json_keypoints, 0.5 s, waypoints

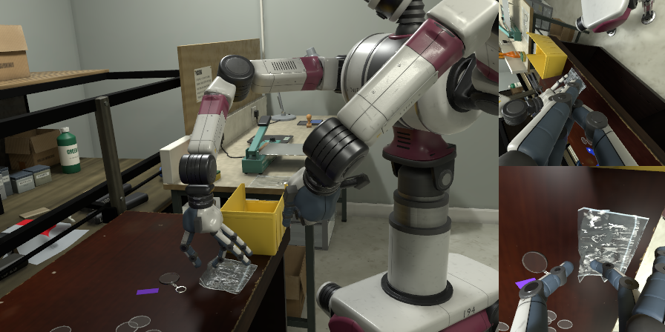R 622 -122 767, 0 0 -100, -82 57 0, 25, tips 0 -22 145, 23 102 129, 0 21 147, -23 102 129. L 541 169 951, -17 -65 -74, 20 72 -67, 0, tips 0 -25 136, 23 -9 156, 0 -34 156, -23 -9 156. Camera 989 828 1292, -45 -85 -28, -88 48 -6
{"right": {"points": [622.3, -122.3, 887.2, 641.0, -134.7, 767.1, 603.8, -108.6, 767.2], "thumb": [0.0, -22.4, 145.0], "index": [23.0, 102.4, 129.0], "middle": [0.0, 20.8, 146.9], "ring": [-23.0, 102.3, 129.4]}, "left": {"points": [561.0, 246.7, 1040.5, 542.5, 176.4, 944.5, 538.6, 162.0, 957.8], "thumb": [0.0, -25.4, 136.0], "index": [23.0, -8.8, 155.9], "middle": [0.0, -33.6, 156.3], "ring": [-23.0, -9.2, 155.6]}}

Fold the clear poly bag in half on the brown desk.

{"right": {"points": [609.1, -111.4, 934.9, 627.1, -124.1, 814.7, 589.1, -97.4, 815.2], "thumb": [0.0, -22.7, 144.9], "index": [23.0, 102.8, 128.6], "middle": [0.0, 21.3, 147.0], "ring": [-23.0, 102.9, 129.5]}, "left": {"points": [561.2, 246.3, 1040.3, 542.7, 176.1, 944.2, 538.8, 161.7, 957.6], "thumb": [0.0, -31.3, 131.0], "index": [23.0, -9.2, 155.3], "middle": [0.0, -18.4, 154.8], "ring": [-23.0, -9.3, 155.6]}}
